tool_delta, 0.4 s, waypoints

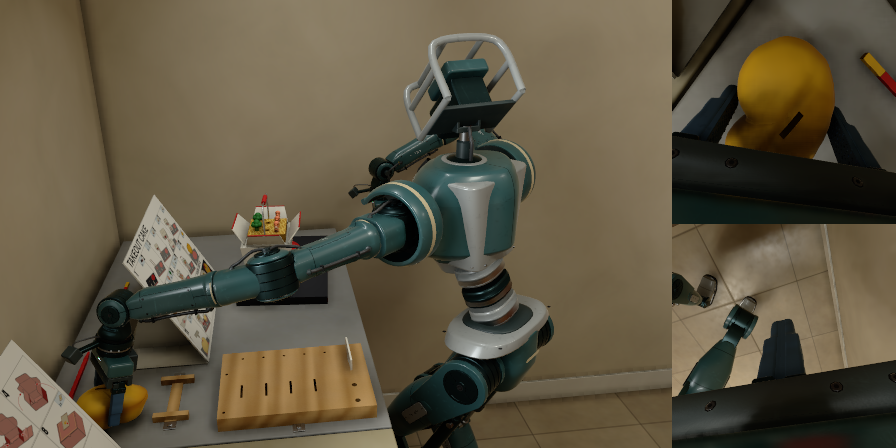R 121 781 1791, 0 100 -1, -2 1 100, 0. L -465 796 1014, -22 97 -13, -57 -2 82, 86. Base. Camera 836, -1 38 92, 100 2 0

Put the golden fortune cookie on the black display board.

R500500500 L514508408498500506497 B500500500
